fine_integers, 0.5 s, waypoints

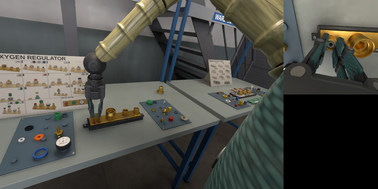R 685 72 957, 0 1 -100, -43 -90 -1, 20. Camera 181 255 1334, 66 -60 -45, -61 -78 14
68522,7179,95673,-30571,6861,56,1994

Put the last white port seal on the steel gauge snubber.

68533,7566,96632,-30570,6860,59,3231
